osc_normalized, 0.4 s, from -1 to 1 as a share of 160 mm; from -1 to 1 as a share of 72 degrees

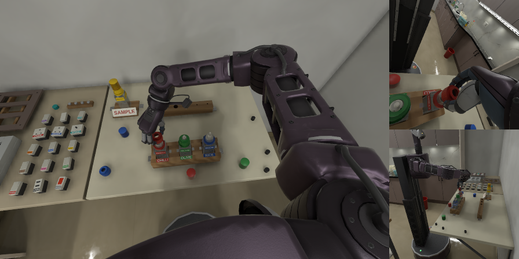R 422 7 168, -1 0 -100, -58 82 1, 29, tips 12 17 105, 20 58 105, 5 59 105, -8 36 47, -18 34 43. Base. Head -19 58. Camera 118 -23 655, 51 -17 -84, -32 -95 0

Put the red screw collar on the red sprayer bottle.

[0.000, -0.003, -0.015, -0.002, -0.004, 0.001, 0.66, 0.000, 0.000, 0.000, 0.000, 0.000, 0.000, 0.000, 0.000, 0.000, 0.000, 0.000, 0.000, 0.000, 0.000, 0.000, 0.000, 0.000, 0.000, 0.000, 0.000]
